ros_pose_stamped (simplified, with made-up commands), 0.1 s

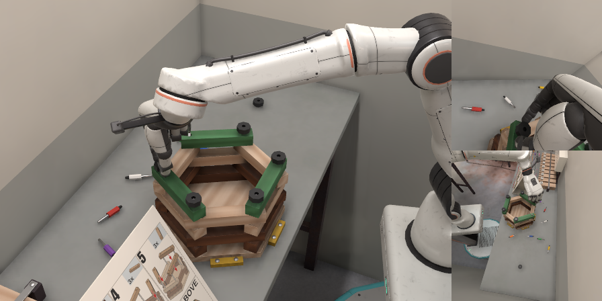R 689 30 180, 1 0 -100, 47 -88 0, 13, tips 18 42 176, 22 89 178, 9 64 89, -14 61 79, -31 60 72. Base. Camera 424 879 969, 11 -75 -65, -99 -15 0
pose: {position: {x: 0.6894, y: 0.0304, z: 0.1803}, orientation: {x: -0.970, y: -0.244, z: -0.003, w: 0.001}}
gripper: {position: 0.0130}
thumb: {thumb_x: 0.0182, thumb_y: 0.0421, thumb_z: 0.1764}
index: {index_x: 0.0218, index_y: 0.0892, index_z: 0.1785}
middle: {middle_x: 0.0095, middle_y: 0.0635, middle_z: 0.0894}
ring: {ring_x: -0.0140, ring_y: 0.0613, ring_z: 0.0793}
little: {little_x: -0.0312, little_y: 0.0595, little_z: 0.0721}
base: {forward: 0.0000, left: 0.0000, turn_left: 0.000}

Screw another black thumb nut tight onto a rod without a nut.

pose: {position: {x: 0.6893, y: 0.0309, z: 0.1818}, orientation: {x: -0.971, y: -0.240, z: -0.003, w: 0.001}}
gripper: {position: 0.0139}
thumb: {thumb_x: 0.0184, thumb_y: 0.0418, thumb_z: 0.1761}
index: {index_x: 0.0217, index_y: 0.0896, index_z: 0.1781}
middle: {middle_x: 0.0094, middle_y: 0.0636, middle_z: 0.0894}
ring: {ring_x: -0.0141, ring_y: 0.0616, ring_z: 0.0790}
little: {little_x: -0.0303, little_y: 0.0588, little_z: 0.0729}
base: {forward: -0.0001, left: -0.0001, turn_left: 0.000}
